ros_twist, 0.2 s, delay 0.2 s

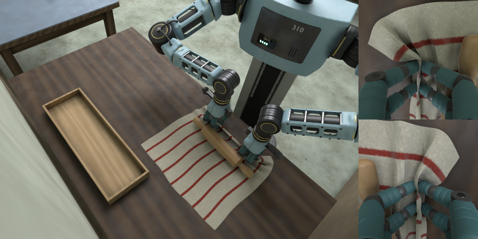R 349 -73 12, 0 0 -100, -96 29 0, 0, tips 18 -9 127, 19 6 127, -19 8 128, -19 -8 127. L 402 101 12, 0 0 -100, 96 -29 0, 0, tips 19 10 128, 19 -5 127, -19 -8 127, -19 8 127. Base. Camera 927 102 818, -51 -30 -81, -56 83 5

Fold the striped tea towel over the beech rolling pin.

right_twist: {linear: {x: 0.000, y: 0.000, z: 0.000}, angular: {x: 0.00, y: 0.00, z: 0.00}}
right_gripper: {position: 0.000}
right_thumb: {thumb_x: 0.000, thumb_y: 0.000, thumb_z: 0.000}
right_index: {index_x: 0.000, index_y: 0.000, index_z: 0.000}
right_middle: {middle_x: 0.000, middle_y: 0.000, middle_z: 0.000}
right_ring: {ring_x: 0.000, ring_y: 0.000, ring_z: 0.000}
left_twist: {linear: {x: 0.004, y: 0.000, z: -0.005}, angular: {x: 0.00, y: 0.00, z: 0.00}}
left_gripper: {position: 0.000}
left_thumb: {thumb_x: 0.000, thumb_y: 0.000, thumb_z: 0.000}
left_index: {index_x: 0.000, index_y: 0.000, index_z: 0.000}
left_middle: {middle_x: 0.000, middle_y: 0.000, middle_z: 0.000}
left_ring: {ring_x: 0.000, ring_y: 0.000, ring_z: 0.000}
cmd_vel: {linear: {x: 0.000, y: 0.000}, angular: {z: 0.00}}
